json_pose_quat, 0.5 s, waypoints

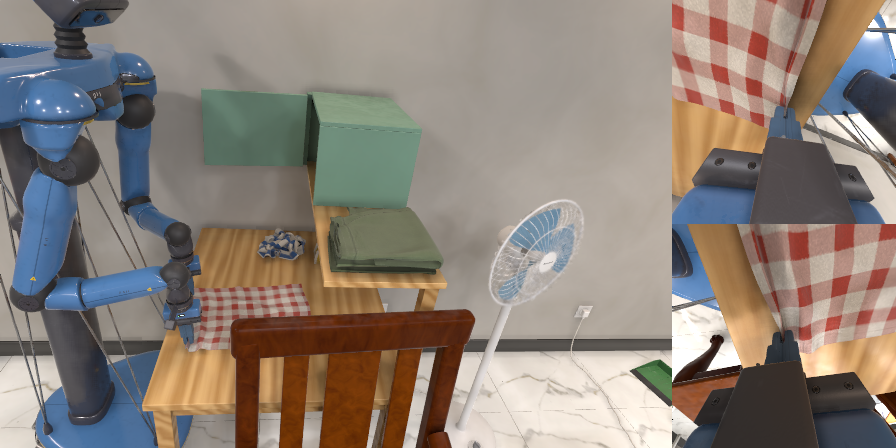R 286 -177 23, 10 1 -100, 99 11 10, 4. L 246 42 23, 10 2 -100, -97 -21 -10, 3. Base. Camera 528 -1119 932, 14 87 -47, 99 -10 10
{"right": {"position": [0.286, -0.177, 0.023], "rotation": [0.032, 0.667, 0.744, 0.038], "gripper": 0.004}, "left": {"position": [0.246, 0.042, 0.023], "rotation": [0.039, -0.778, 0.626, -0.030], "gripper": 0.003}, "base": [0.000, 0.000, 0.000]}

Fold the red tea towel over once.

{"right": {"position": [0.306, -0.176, 0.054], "rotation": [0.069, 0.664, 0.741, 0.076], "gripper": 0.000}, "left": {"position": [0.269, 0.045, 0.056], "rotation": [0.081, -0.768, 0.632, -0.064], "gripper": 0.000}}
